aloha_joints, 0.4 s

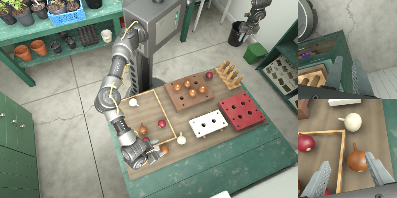R joints 94 63 -119 57 -54 61 -159, 532 -524 95, 17 71 -68, 97 -24 -1, 62. L joints 124 53 -129 107 -73 15 84, 484 420 168, 0 0 -100, 83 56 0, 19. Torso joints 780. Base. Camera 645 -736 1068, -32 35 -88, 74 67 0
[2.157, 0.921, -2.250, 1.868, -1.282, 0.270, 1.459, 0.17, 1.640, 1.103, -2.085, 1.000, -0.939, 1.063, -2.782, 0.56, 0.780, 0.000, 0.000, 0.000]

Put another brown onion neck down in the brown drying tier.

[2.157, 0.921, -2.250, 1.868, -1.282, 0.270, 1.459, 0.17, 1.586, 1.008, -2.175, 0.805, -0.876, 1.174, -2.811, 0.56, 0.780, 0.000, 0.000, 0.001]
